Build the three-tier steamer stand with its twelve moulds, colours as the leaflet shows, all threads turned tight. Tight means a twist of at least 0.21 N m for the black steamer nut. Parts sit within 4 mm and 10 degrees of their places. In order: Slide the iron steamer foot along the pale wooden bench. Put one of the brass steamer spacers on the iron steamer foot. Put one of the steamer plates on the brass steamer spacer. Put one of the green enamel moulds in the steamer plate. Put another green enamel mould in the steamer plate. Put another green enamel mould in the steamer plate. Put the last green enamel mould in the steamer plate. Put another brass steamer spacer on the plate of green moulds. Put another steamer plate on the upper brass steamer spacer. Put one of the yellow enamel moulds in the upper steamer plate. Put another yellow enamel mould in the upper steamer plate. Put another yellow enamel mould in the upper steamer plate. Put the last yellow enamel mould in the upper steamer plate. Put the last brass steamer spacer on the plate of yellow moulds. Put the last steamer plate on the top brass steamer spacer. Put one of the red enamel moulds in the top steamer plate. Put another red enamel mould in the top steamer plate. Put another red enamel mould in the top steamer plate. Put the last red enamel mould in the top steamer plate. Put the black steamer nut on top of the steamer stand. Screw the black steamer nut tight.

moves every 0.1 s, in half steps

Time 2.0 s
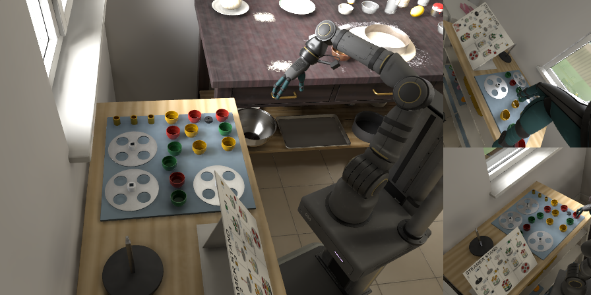C546 R575700505500600500411500454081t513490603i518589604m503590605e645660459

R498500499
E510500
E535499
E568499
E597498
E610498
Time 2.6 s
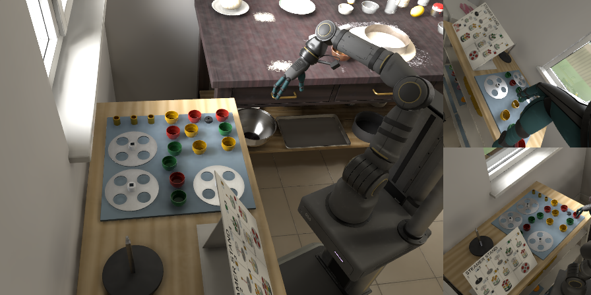C546 R575700505500600500411500454081t513490603i518589604m503590605e645660459

E601498
E573499
hold
hold
hold
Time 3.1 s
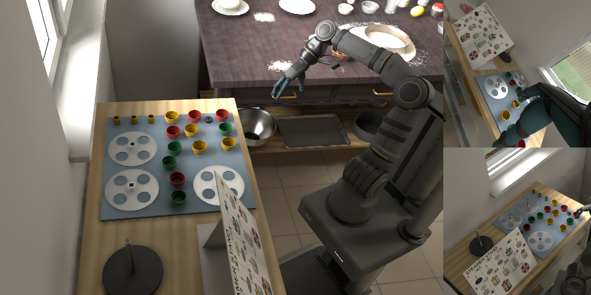C546 R575700505500600500411500454081t513490603i518589604m503590605e645660459

hold
hold
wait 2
R498492499e500494500
R498478499e500480500
R498462499e500462500
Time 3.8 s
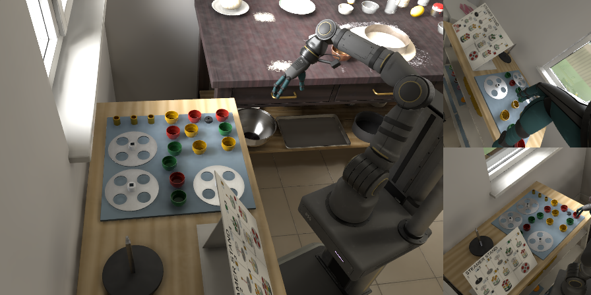C546 R575699505500600500411500454081t513490603i518589604m503590605e645659459

R496452499e500452500
R496456499e500454500
hold
R498486499
hold
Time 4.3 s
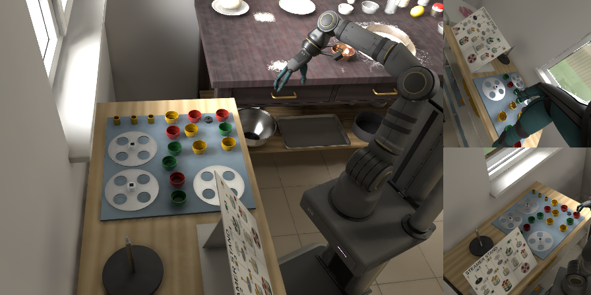C546 R575693505500600500411500454081t513490603i518589604m503590605e645652459

hold
hold
R482498477498500499500t500502501i500498501m500497500
R467498455496502499500t500508501i500492501m500492500
R444498424494504498500t500511501i500489501m500488500
R429500404492504497500t500512500i500488500m500488500
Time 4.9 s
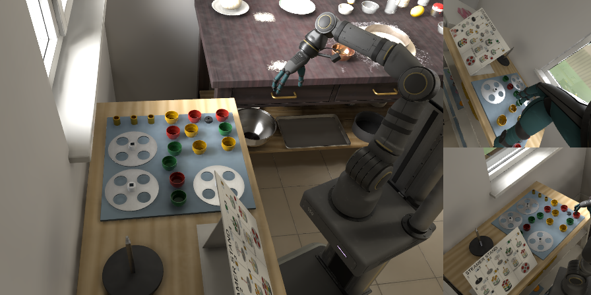C546 R571692500500600499411499455073t513497605i518581606m503582605e644651457

R416500387491506497500t500512500i500489500m500488500
R410502379489506496500t500512500i500489500m500488500
R408502373487508495500t500512500i500488500m500488500
R407502371485508495500t500506500i500498500m500499500
R405500370483508494500t501517498i500491499m500496499
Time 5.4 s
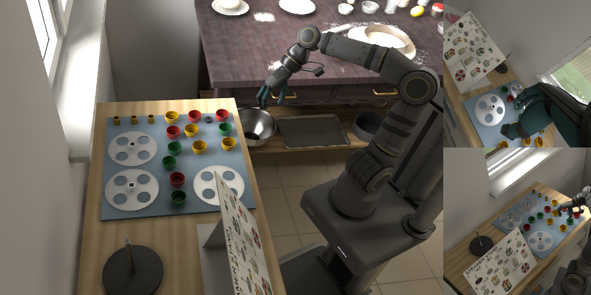C546 R555692478503600492409499459040t513513605i518565606m503566605e640647451

R405500370481508494500t500502500i500497500m500497500
R404500372481510494500t500506499i500493499m500495499
R406502373481510494500t500495500i500501500m500498500
R406502373481510494500t500497500
R407502371480510495500
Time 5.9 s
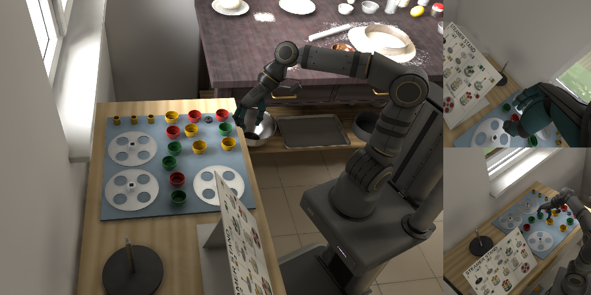C546 R537692454507598480407499464032t513517604i518562605m503563605e629644445

R404500372480510495500
R405500370480510495500
R404500372480512495500
R406502373480512495500
R406502373480510495500
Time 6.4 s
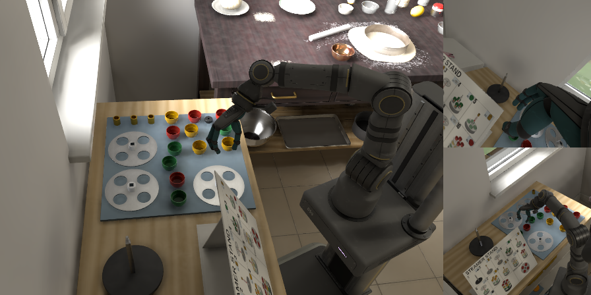C546 R521692431509594468405499470034t513516604i518563605m503563605e615644434

R406502373480510495500
R406502373481510494500
R406508373483510494500
R409524376482508496500
R416548387484508497500
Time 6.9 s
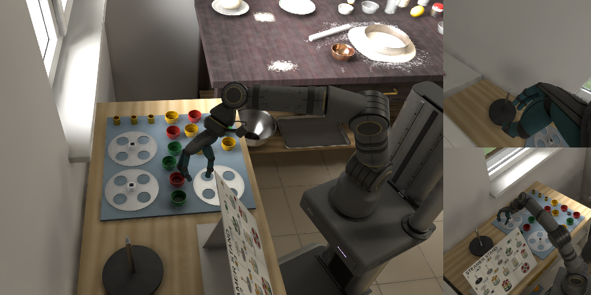C546 R502694405511589456403500477034t513516604i518563605m503563605e599649422

R435578412486506497500e438542453
R455602440488506498500e451536464
R475606468490506499500
R487598487
R494568498
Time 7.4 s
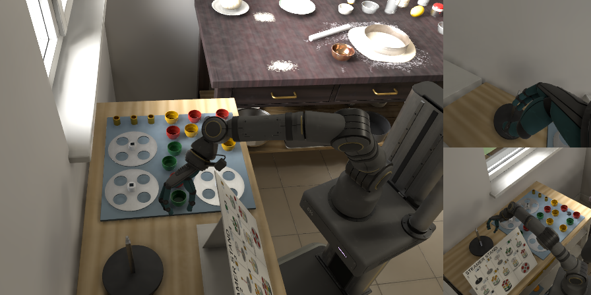C546 R493710392511585449402501481034t513516604i518563605m503563605e590656415

hold
hold
hold
hold
hold
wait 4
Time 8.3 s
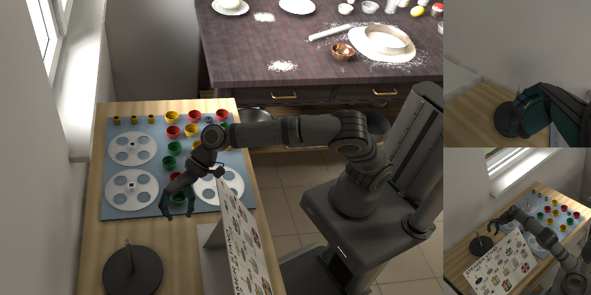C546 R493715392510585448402500481034t513516604i518563605m503563605e588657415

B501500496
B505501483
B512501465
B517502449
B521502437
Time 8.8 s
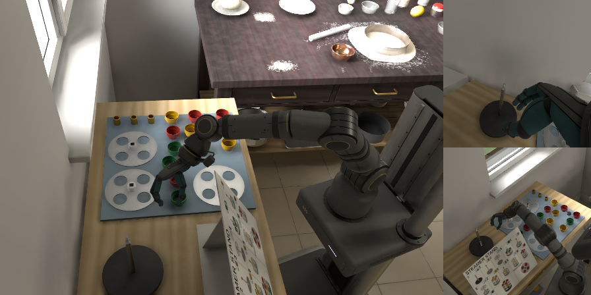C546 R484715405505585448400500492034t513516604i518563605m503563605e583657417

B523502430
B523502430
B521502436
B517502448
B512501465
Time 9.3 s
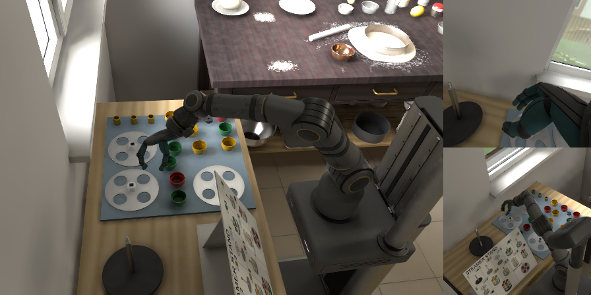C546 R471715434494585448401500513034t513516604i518563605m503563605e570657424

B505500484
hold
R502496502
hold
hold
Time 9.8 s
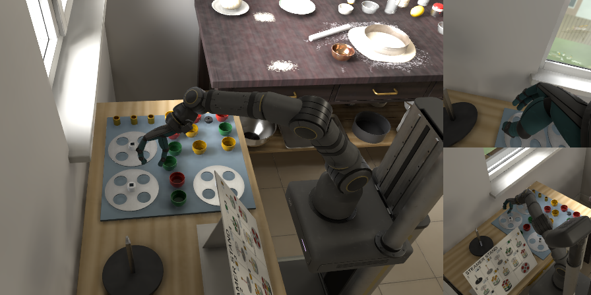C546 R471715436493585448401500515034t513516604i518563605m503563605e569657426

hold
hold
R496504482500498500500
R490510460500494500500
R482520430500488500500
R475526406500482500500
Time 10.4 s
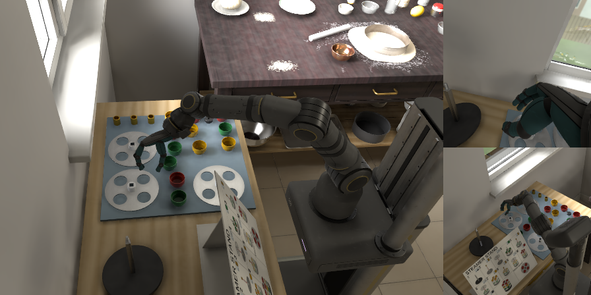C546 R469717430494585448401500511034t513516604i518563605m503563605e568657425

R469530388500476500500
R467532378500472500500
R465534374500468500500
R467534372498468500500
R469536380498470500500
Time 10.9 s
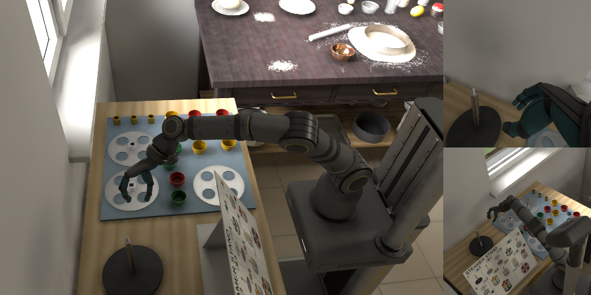C546 R464722409504585448400501494034t513516604i518563605m503563605e562664420

R473536390498476500500
R479536404500482500500e472548470
R483536416500486502500
R492536434
R496536452
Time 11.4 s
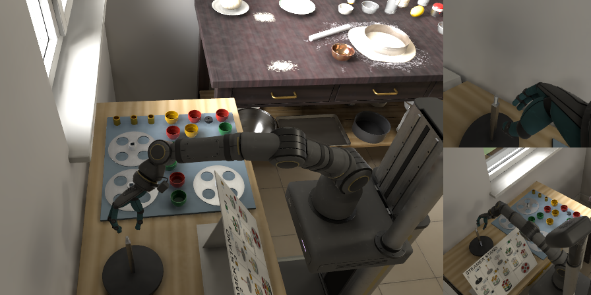C546 R460730390510585449402501481034t513516604i518563605m503563605e556673415

R500526472
hold
hold
R500502500
hold
hold
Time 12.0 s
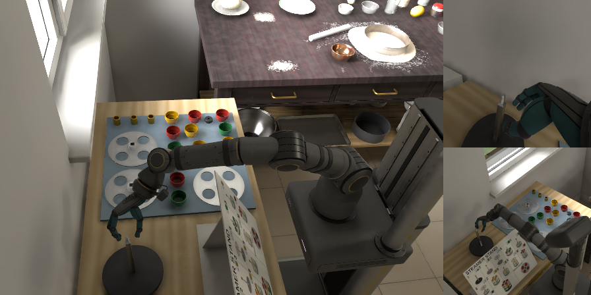C546 R460733387510585449402500481034t513516604i518563605m503563605e556674414

hold
R502514492
R504530482
R506542474
R508544472500502498500
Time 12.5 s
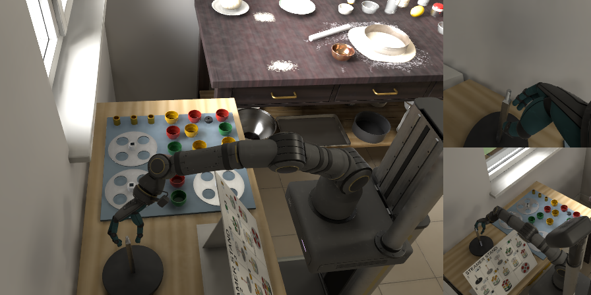C546 R460736385510585449402500481034t513516604i518563605m503563605e556675413

R506540476
R506534480
R504524486
hold
hold
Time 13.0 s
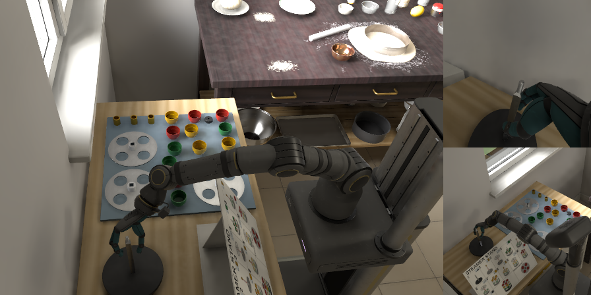C546 R461742381510585448402501482034t513516604i518563605m503563605e555677411

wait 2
R500498502t500502500i500498500m500498500
Rt500504500i500496500m500496500
Ri500496500m500496500
Rt500504500i500496500m500496500
Ri500496500m500496500
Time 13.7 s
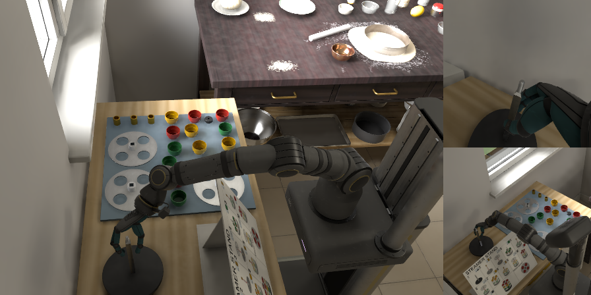C546 R461742381510585449402501482025t513521604i518558605m504558605e555677411

Rt500503500i500496500m500496500
Rt500503500i500496500m500496500
Rt500503500i500496500m500496500
Rt500503500i500496500m500496500
Rt500503500i500495500m500496500
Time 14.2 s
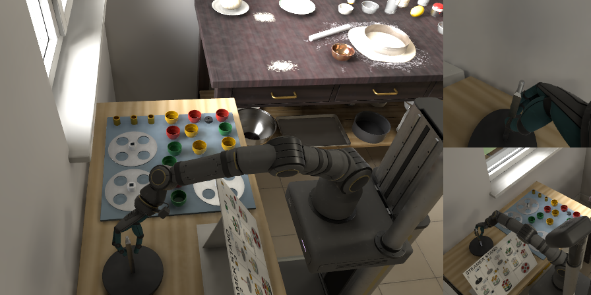C546 R461742381510585449402501482015t513524604i518552605m504552605e555677411

Rt499503500i500495500m500496500
Rt499503500i500500499m500500501
Rt500504500i500501500m500501500
hold
Rt500504500
Rt500504500
Rt500505498i500494498m500497499
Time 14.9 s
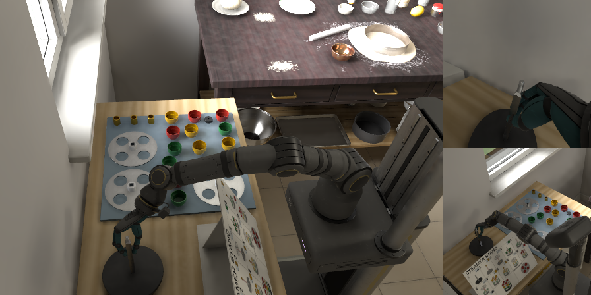C546 R461742381510585449402501482009t513530604i518551605m503552605e555677411

Rt502518492i499486494m500493497
Rt504529484i499479490m500488495
Rt505531482i499478489m501488494
Rm501489495
R500494502t505530483
R500488504
R502486514500498500500
R504486528498496502500
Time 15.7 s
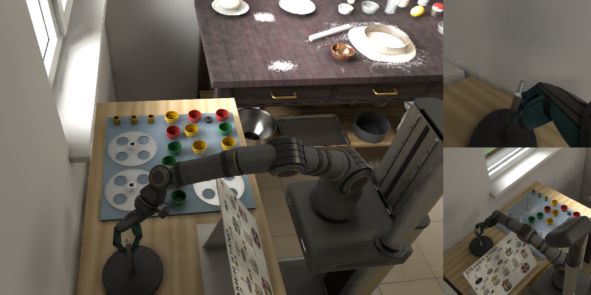C546 R461742381511585449402501481006t512532603i516550605m504551605e555676411

R508484544498492502500
R512484558500490502500
R516486566500488500500
R516490568500486500500
R514490570500486498500
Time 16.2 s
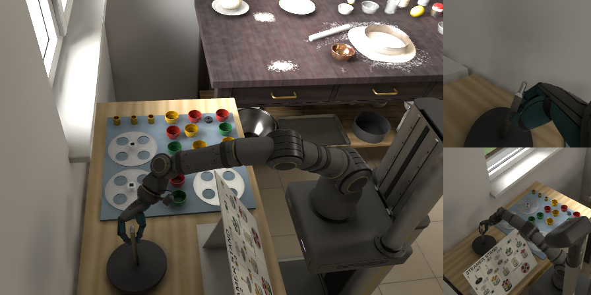C546 R463741390514585449403500474006t514533603i516551605m504550605e555675416

R514488568500486500500
R514490566500486500500t502529484i500477489e492502524
R512488560500488500500
R510488556500490500500
R508488552500492500500
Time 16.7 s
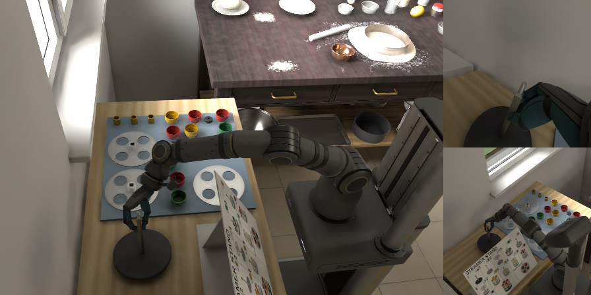C546 R466741400518585451406501467006t515532604i518551605m504550605e554675420

R508490546500494500500
R506490538
R504490528500496500500
hold
Rt503531482i498480490m500491495
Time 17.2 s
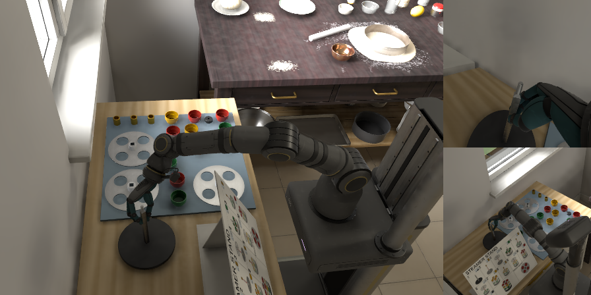C546 R467741405520585452407501464005t510531604i518548605m504549605e553675423

hold
hold
R500490502t508531482i498482491
R500494502
R500498502
R500500502
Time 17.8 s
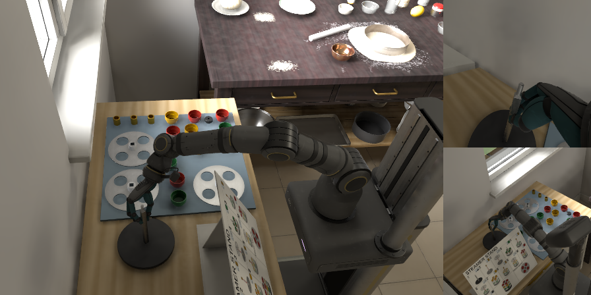C546 R467741405519585451407501464005t509531603i517548605m503550604e553675423

R500500502498500500500
hold
R500500502
Rt509531482
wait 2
R500500502t505517493i499490496m501495498
Rt499500500i500499500m500499500
R500498502t500499500i500501500m500501500
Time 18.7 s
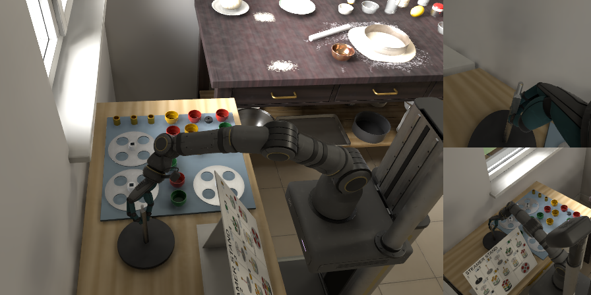C546 R467741405519585451407500464006t510531604i517549605m503550604e553675423

R500492504t500499500i500501500m500502500
R496476514t500499500i500502500m500503500
R488458528t500498500i500502500m500504500
R474446558500506500500t501490500i500509499m500509500
R461448584498514500500t502485500i500516499m500514500
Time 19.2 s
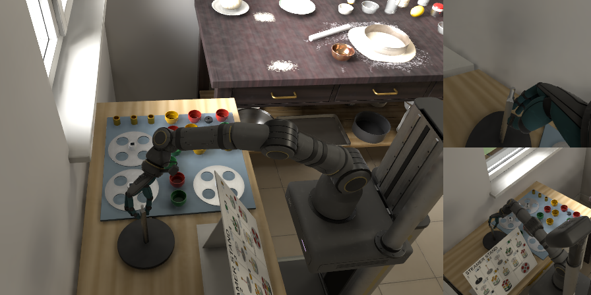C546 R466737409519585451407500464015t510527604i518554605m503555604e553675425

R453470602498528500500i500513500m500511501
R451496604496540500500t502492501i500506501m500506501
R455518596494548502500
R459532586494554502500t501499500
R462536578494556502500
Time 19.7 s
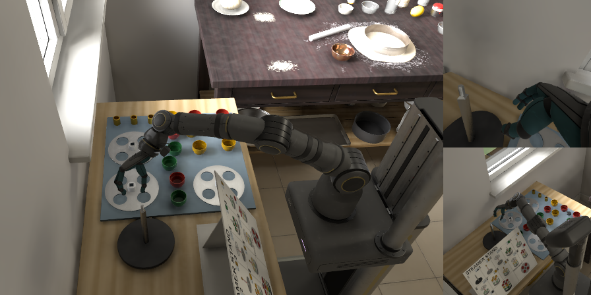C546 R457735427507584445401500487039t512514605i517565606m503565605e551679432

R464538574494556502500e496508500
R466538570494556502500
R466540570496556502500
R464540568496556502500
R464540572496556500500
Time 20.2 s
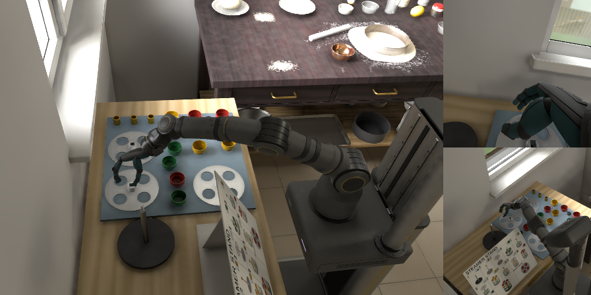C546 R450742439488582444402499520039t512514604i517565606m503565605e550681432

R462542576494556502500
R460544578494554502500
R460544576496548502500
R462538568496538502500
R472528550498526500500
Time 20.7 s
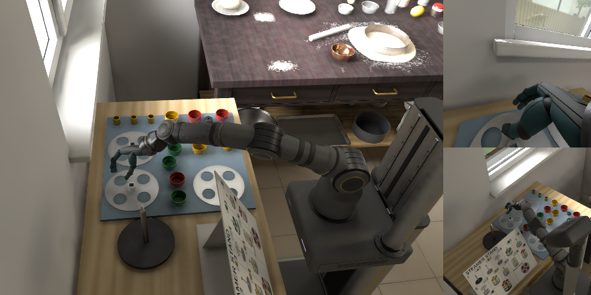C546 R442751455467579449416500554039t512514604i517565606m503565605e547688435

hold
hold
hold
hold
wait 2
B500494500
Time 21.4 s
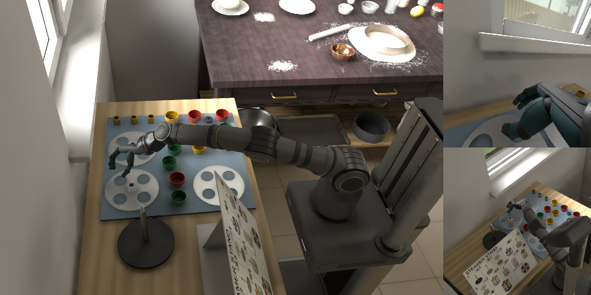C546 R439753458464579451420500559039t512514604i517565606m503565605e546692436

B500484500
B500471499
B500460499
B500450499
B500441500
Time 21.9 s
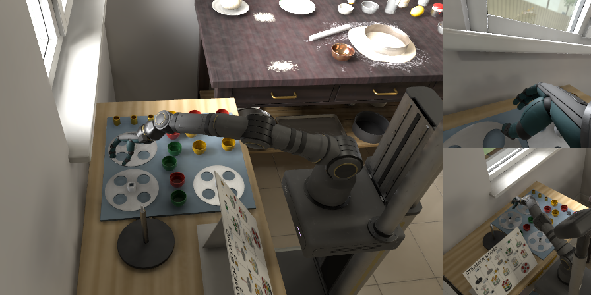C546 R437753474464579451420500560039t512514604i517565606m503565605e543692451

B500434500
B500430499
B500428499
B500429499
B500431500
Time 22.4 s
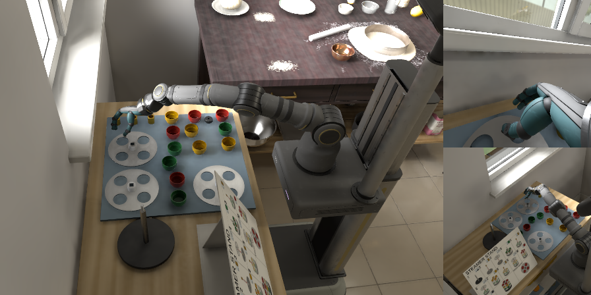C546 R432753508464579451420500560039t512514604i517565606m503565605e539692485

B500436499
B500442499
B500451499
B500462500
B500474500
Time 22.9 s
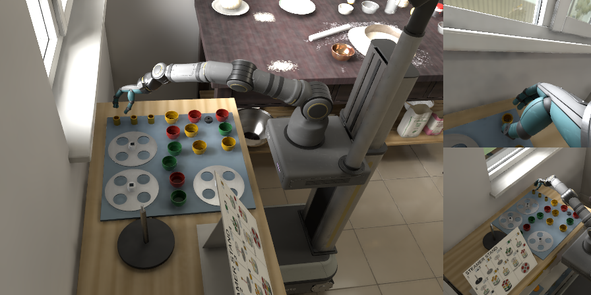C546 R429753535464579451420501560039t512514604i517565606m503565605e535692513

B500486500
hold
hold
hold
hold
